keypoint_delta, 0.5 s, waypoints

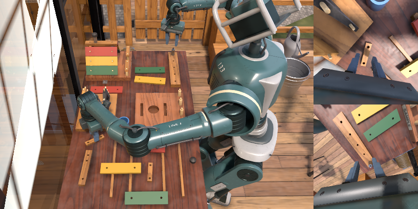R 95 951 1351, 0 100 0, -95 0 32, 38. L -246 1058 828, -1 100 0, 52 0 -85, 36. Base. Camera 1098, 1 72 69, 100 -2 0

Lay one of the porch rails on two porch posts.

R500500502500499500500499500 L498527498 B500500500
